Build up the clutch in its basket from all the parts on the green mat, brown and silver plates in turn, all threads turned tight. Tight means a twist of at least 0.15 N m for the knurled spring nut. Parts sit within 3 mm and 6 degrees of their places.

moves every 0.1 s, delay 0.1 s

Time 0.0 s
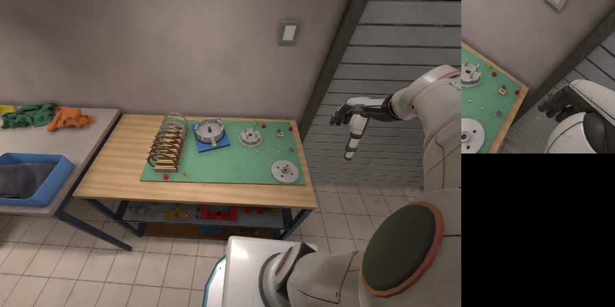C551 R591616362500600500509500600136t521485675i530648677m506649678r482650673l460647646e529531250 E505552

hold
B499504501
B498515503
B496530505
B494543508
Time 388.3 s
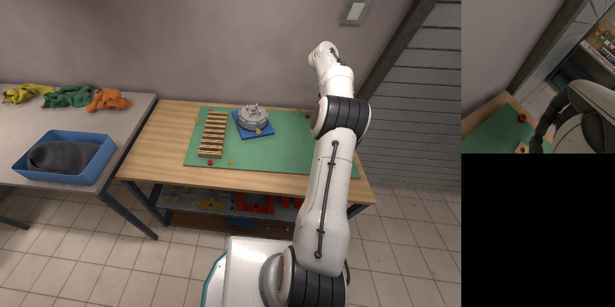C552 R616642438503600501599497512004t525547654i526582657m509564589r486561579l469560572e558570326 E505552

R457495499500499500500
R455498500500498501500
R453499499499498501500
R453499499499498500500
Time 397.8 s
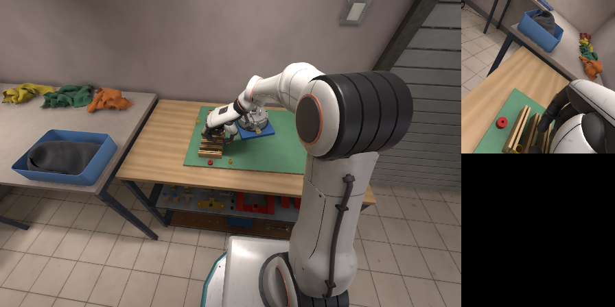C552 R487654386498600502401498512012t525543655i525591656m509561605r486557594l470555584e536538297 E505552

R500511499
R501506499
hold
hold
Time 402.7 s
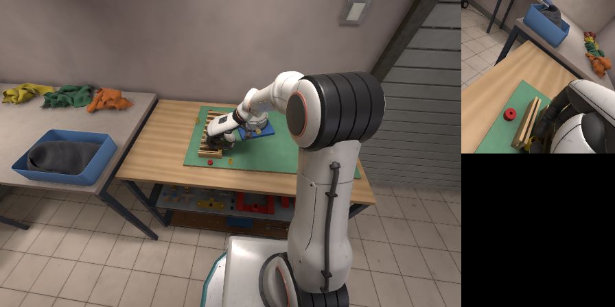C552 R486665384498600501401498512000t524550655i526580657m509562593r486558584l470558575e535544300 E505552

R500488499m500501501
R500488499
R501489499
R501492499
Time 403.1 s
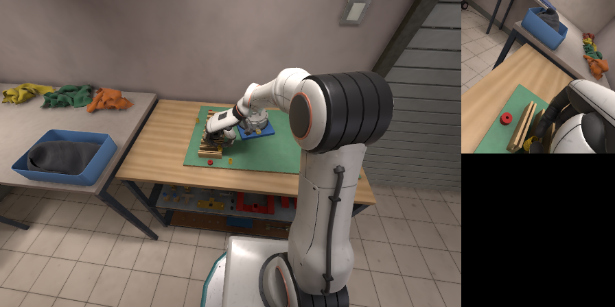C552 R486657387498600501401498512001t524550655i526580657m509563594r486559583l469557575e536540300 E505552

Rm500499501r500500501l501500501
hold
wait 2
R501494500
R502488501500501500500
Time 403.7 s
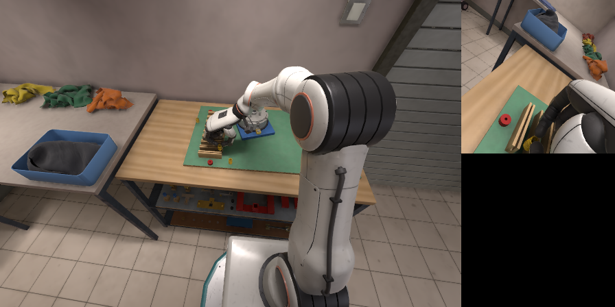C552 R486656387498600501401498512000t524550655i526580657m509562594r486559584l470557576e536540299 E505552

R504479502500503500500
R505473504500503500500
R506466506500504500500
R507464507500505500500t501504498
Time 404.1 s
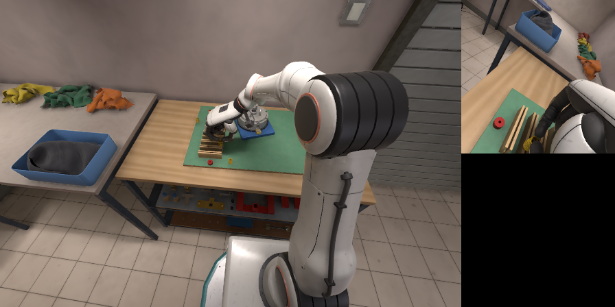C552 R488647389498600501401498516000t524550655i526580657m509562594r486559584l470557576e537537295 E505552

R510467511500507500500
R513473514500509500500m500501499r500500499l500501499
R516483519500512500500t501505498i501495498m500501498r500501498l500501498
R520490524500515500500m500501497r500501497l500501498
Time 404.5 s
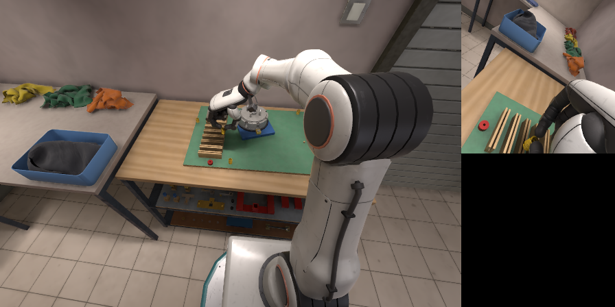C552 R492634395498600501404498528001t525550655i526580658m509563594r486559584l469558576e539536293 E505552

R522496527500516500500t500505498
R523499529501517499500t500506498i500494497m500501498r500501498l500501499
R523500529501517499500i501494496r499501498l500501499
R523499529501517500500t501507497i501493496m500500498l500501499
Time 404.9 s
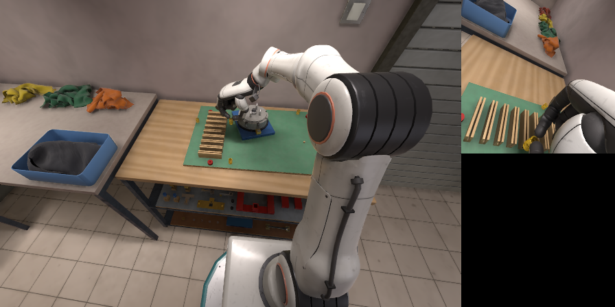C552 R502632407499600501414498551001t524550655i526580658m509564591r486561581l469559574e540538296 E505552

R524500529501518500500
R524499529501518499500l501500499
R524500529501518499500r500501499
R524499529502518499500
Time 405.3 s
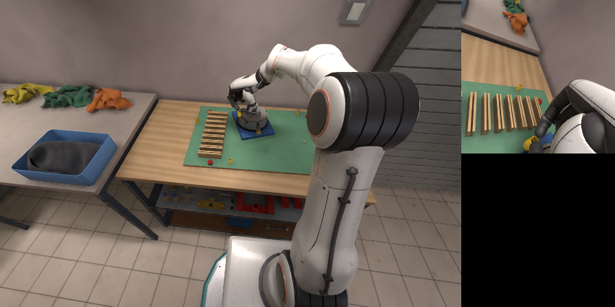C552 R511635418499600500431499572001t525550655i526580657m510564589r485561580l469560572e542543298 E505552

R524500530502518499500
R523499530501517499500
R523500529501517499500
R524500529501518499500
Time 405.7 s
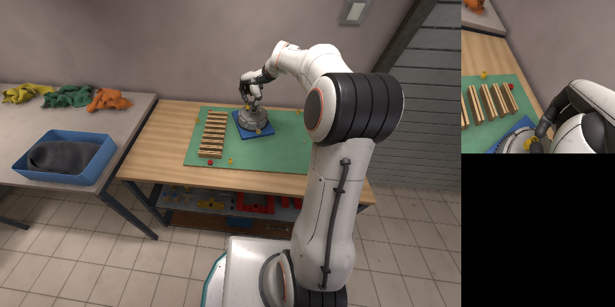C552 R520635430499600500450499586001t525550655i526580657m510564589r485561580l469560572e542546303 E505552

R522500527501517499500
R520502525502515499500
R515503519502511499500
R510504513501508499500
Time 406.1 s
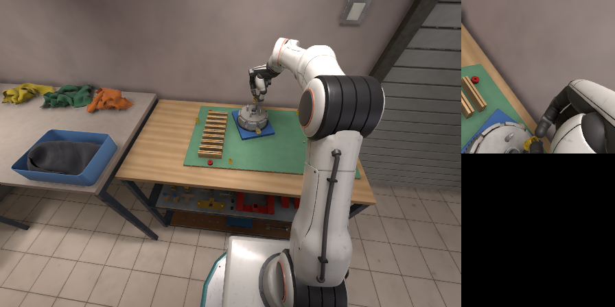C552 R531636443499600501475499597001t525550655i526580657m510564589r485561580l469560572e543551311 E505552

R505504506
R502504501501501499500
R501501499501501499500t500506497i501494497
Rt500504498i501496498
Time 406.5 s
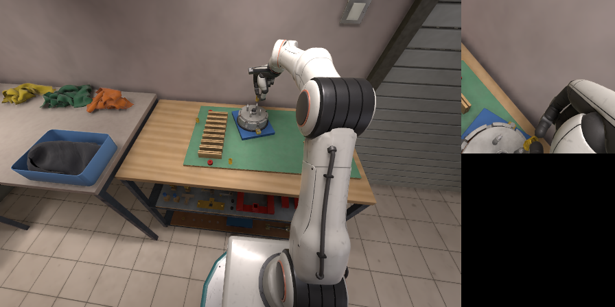C552 R533638446500600501480499598001t525550655i526580657m510564589r485561580l469560572e543552312 E505552

R500499499m500500502r500499502l501499502
Ri501497498m500499504r500498503l501499503
Rl501499503
Rm500500503r500499502l501499502
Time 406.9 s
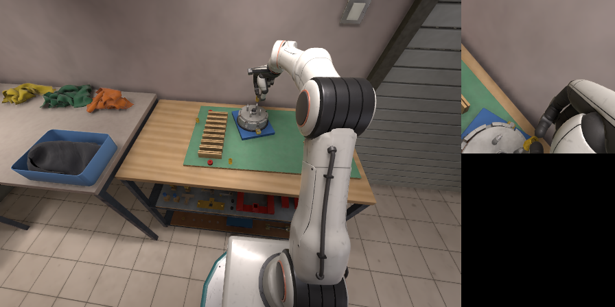C552 R533638446500600502481498598001t524550655i526580657m510563592r486560582l469558574e543552312 E505552

R500500499
R501501499
R501503499
R502505499500499500500
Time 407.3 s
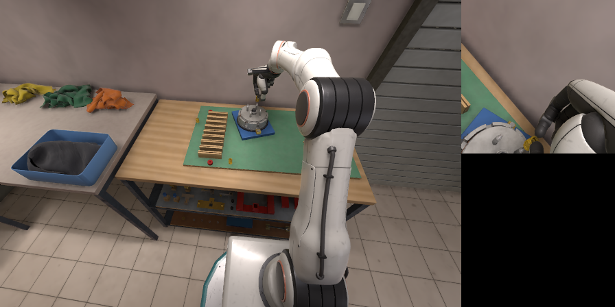C552 R533638446500600502481498598001t524550655i526581657m510563594r486559584l469558576e543552312 E505552

R501507499
R501507499
R500507499
R500507499
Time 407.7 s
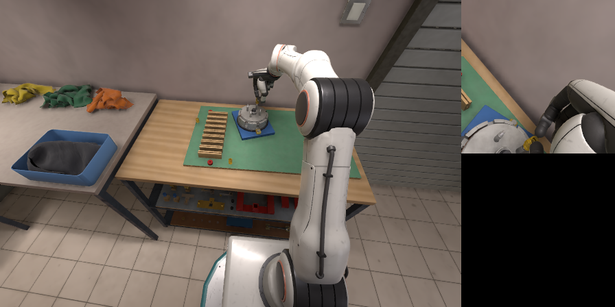C552 R533641446500600501480499598001t524550655i526581657m510563594r486559584l469558576e543553313 E505552

R500508499
R501509499
R501510499
R501511499
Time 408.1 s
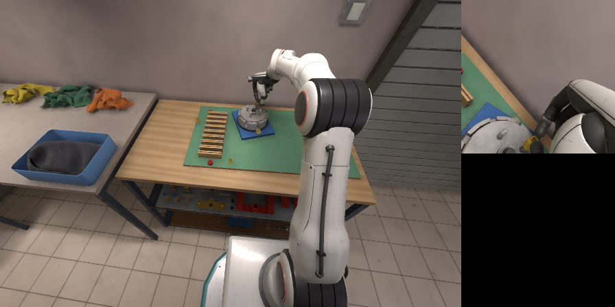C552 R533645446500600502480499598001t524550655i526581657m510563594r486559584l469558576e543554314 E505552

R500509499
R500505499
R500501499
hold
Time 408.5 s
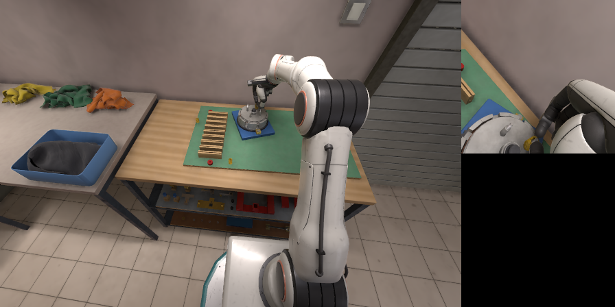C552 R533649446501600502480499598001t524550655i526581657m510563594r486559584l469558576e543554315 E505552

Rt501505498i500495498m500500499r500501499
Rm500500498r500501498l500501498
Rt502506497i501494497m500500497r500501497
Rt501503499i501497499m500500499r500500499l500500499
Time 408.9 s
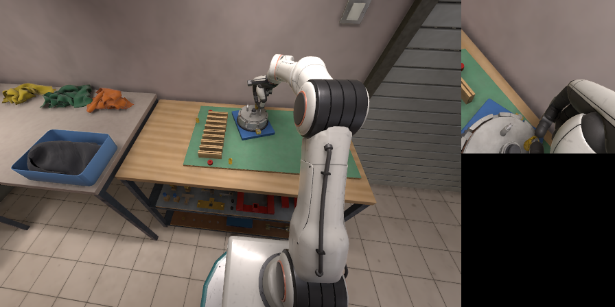C552 R533649446501600501480499598001t524550655i526581658m510563593r486560583l469558575e543555315 E505552

Rt499500500i500500499m500500502r500499502l500499502
R500501499t500499500i500501500
Rt500498500i500502500r500500501
Rt500497500i499503500l501500500
